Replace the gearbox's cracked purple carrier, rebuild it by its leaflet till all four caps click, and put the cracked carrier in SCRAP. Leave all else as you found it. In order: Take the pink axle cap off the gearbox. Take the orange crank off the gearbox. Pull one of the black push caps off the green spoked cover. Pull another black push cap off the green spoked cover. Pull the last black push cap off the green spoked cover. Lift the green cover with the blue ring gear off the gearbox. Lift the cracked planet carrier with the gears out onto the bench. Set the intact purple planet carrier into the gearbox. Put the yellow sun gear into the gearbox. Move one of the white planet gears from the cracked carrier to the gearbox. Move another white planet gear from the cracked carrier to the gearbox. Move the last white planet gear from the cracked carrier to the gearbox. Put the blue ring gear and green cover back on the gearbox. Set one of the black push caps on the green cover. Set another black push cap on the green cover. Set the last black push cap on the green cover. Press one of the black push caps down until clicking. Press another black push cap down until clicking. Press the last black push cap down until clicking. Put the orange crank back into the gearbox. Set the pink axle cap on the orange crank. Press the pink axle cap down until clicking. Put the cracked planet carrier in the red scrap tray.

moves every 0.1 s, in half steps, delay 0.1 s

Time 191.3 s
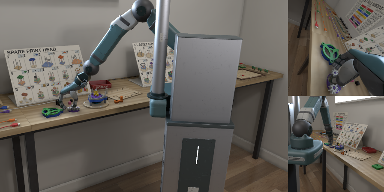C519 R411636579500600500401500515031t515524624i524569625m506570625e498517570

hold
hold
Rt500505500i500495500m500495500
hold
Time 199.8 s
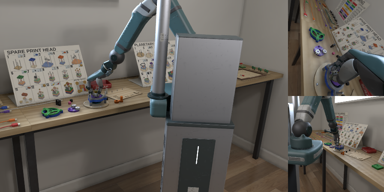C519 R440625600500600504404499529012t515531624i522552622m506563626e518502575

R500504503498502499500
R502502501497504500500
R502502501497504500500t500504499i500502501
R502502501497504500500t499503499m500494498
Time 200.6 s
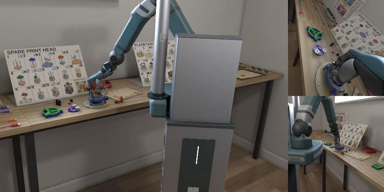C519 R440626600500600500406500534012t515532624i523554623m506564626e517502576

R500502500500502500500i500500501
Rt500504499
hold
R500500500500500500500
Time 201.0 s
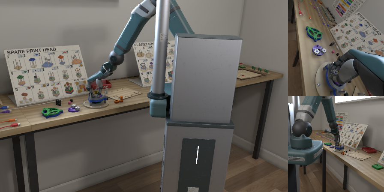C519 R440626600500600500406500535012t515532624i523554624m506564626e517502576

hold
hold
hold
hold
Rt500502500m500497499
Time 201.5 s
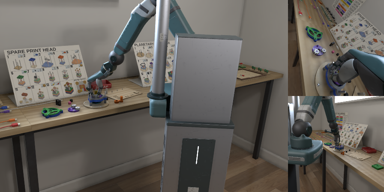C519 R440626600500600500406500535012t515532624i523553624m506564626e517502576

Rt500501500m500499500
Rt500498500i500502500m500502500
Rt500496500i500505500m500505500
Rt500494500i501512501m500506500
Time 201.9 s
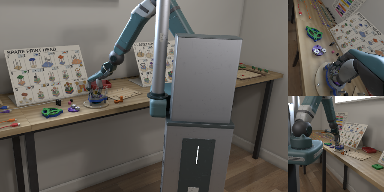C519 R440626600500600500406500535014t515530624i523554624m506565626e517502576

Rt500493500i501515501m501505499
Rt500496500i501512501
Rt500500501i500505501m501501500
R500496500t500501500m500498500
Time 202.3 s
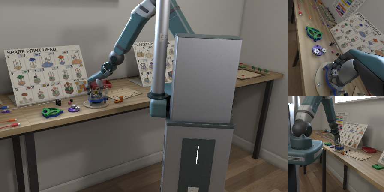C519 R440626601500600500406500535031t515524624i524569625m507571625e517502576

R500488500
R501474498i500499500
R501460498
R500458500
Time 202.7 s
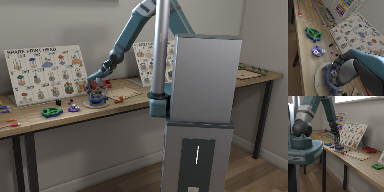C519 R440622600500600500406500535029t515525624i523569625m506569625e521500575

R500468500
R500482500
R500492500
hold
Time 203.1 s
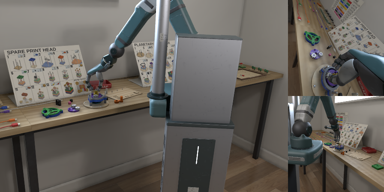C519 R440616600500600500406500535029t515525624i523568625m506569625e524498574

hold
R499496507500502500500t500493500i500507500m500507500
R496492517500504500500t500483500i500517500m500517500
R493494535500506500500
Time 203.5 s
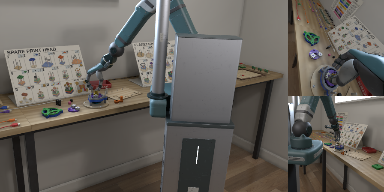C519 R440615602500600500407500536041t515519624i524575626m506575625e524498574

R489500550500508500500t500489500
R488510547500508500500
R491522537500506500500
R497534520
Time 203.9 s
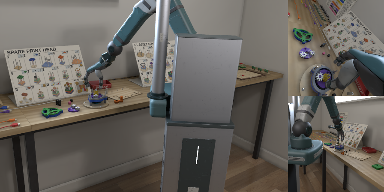C519 R437617611500600500409500541062t515508624i523585625m506585625e521501578

R499544507
R502540501
R500530503
R501516508500502500500
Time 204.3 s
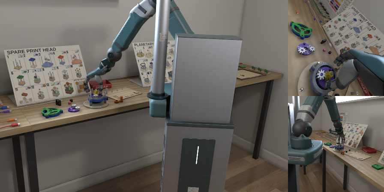C519 R437625612500600500409500541063t515508624i523585625m506586625e516504580

R500504513
R498500516500504500500
R495500516
R493500515
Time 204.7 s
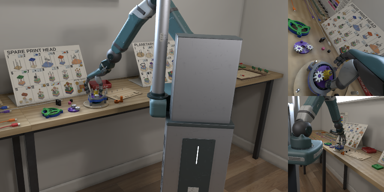C519 R437626615500600500410500543063t515508624i523585625m506586625e515505582

R492498514
R495490506
R500482500
R504466498
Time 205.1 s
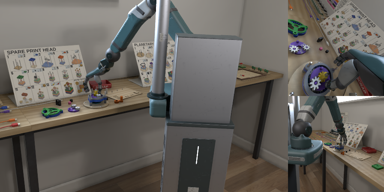C519 R435624616500600500410500543063t515508624i523585625m506586625e515505582

R504456498
R501462498
R500474500
hold
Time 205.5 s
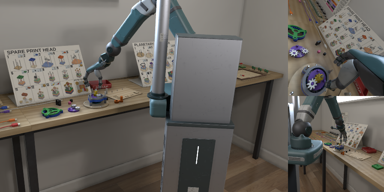C519 R436617616500600500410500543063t515508624i523585625m506586625e520502580

R500496500
hold
hold
R498488499t500514500i500488500m500488500
R493476492
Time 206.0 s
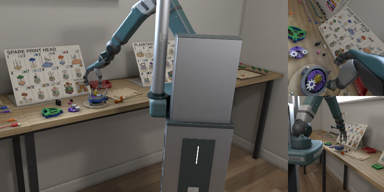C519 R436615616500600500410500543059t515510624i523583625m506584625e520501579

R478478473500494500500t500513500i500488500m500488500
R462488452500488500500t500501500i500499500m500499500
R446500434500484500500t500504499i500498499m500498499
R435508420500480500500t500502500i500497500m500496500
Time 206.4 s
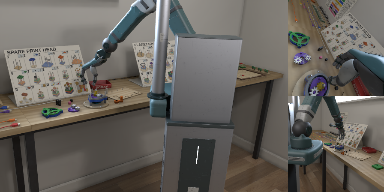C519 R428613607500600500407500536039t515521624i524574625m506574625e518502576

R437518422500480500500t500503500
R444528430500484500500t500500501i500500501m500500501
R460550448499490502500t500506499i500498499m500498499
R475566464499494502500t500501500i500498500m500499500
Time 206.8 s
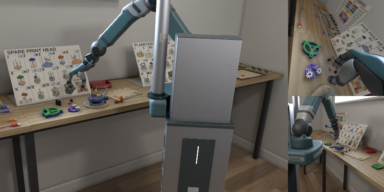C519 R417619593501600500403501525032t515524624i524571626m506571625e509507573

R488558480t500505499i500496499m500496499
R495538491502498501500t500500501i500500501m500499500
R500518497t500499500i500501500m500501500
R501508498500500500500
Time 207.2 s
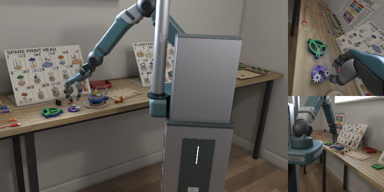C519 R415628591500600500403500523028t515526624i524569626m506568625e504512574

Rt500498500
hold
R500498500
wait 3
R500506500
R500516500
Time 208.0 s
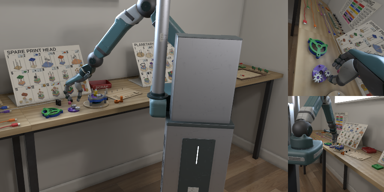C519 R415628591500600500403500523031t515524624i524570625m506570625e503512574

R499528502
R499534502
R500530500
R500520500
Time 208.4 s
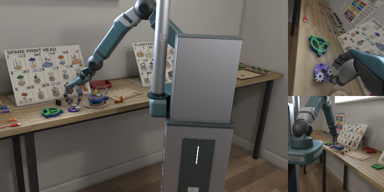C519 R415634591501600500403501523031t515524624i524570625m506570625e500516574

hold
hold
R500500500
hold
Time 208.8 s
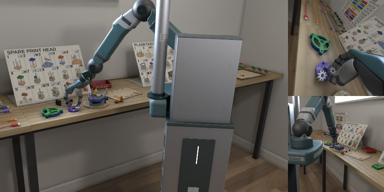C519 R415636591500600500403500523031t515524624i524570625m506570625e499516575

hold
Rt500505500i500492500m500496500
Ri500491500
Rt500505500i500495500m500496500
Rt500499500i500500499m500496500
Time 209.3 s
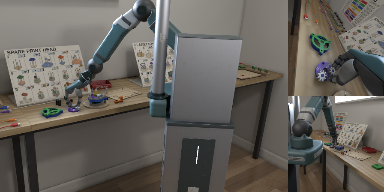C519 R415636591500600500403500523024t515527624i524564626m506566625e499516575

Rt500499500m500496501
Rm500496500
Rt500504499i500499500m500500499
Rt501508499i500496500m500499499
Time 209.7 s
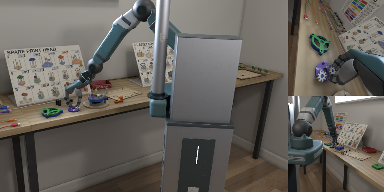C519 R415636591500600500403500523022t515526624i524565625m506562625e499516575

Rt501509498m500499499
Ri499495499
Ri499494499
Rm500499500
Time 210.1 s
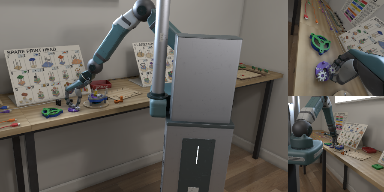C519 R415636591500600500403500523018t515530624i524565626m506561624e499516575

Ri499493498
Rt501505499
R500494500t501502500i499495498m500501500
R500488500t501502500i499496499
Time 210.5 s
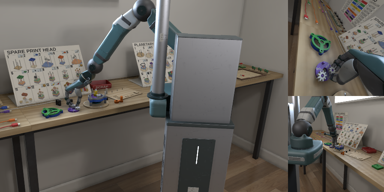C519 R415636591500600500403500523018t515530624i524564625m506560624e499516575

R500482500
R502476501
R503462502
R511444506500502500500
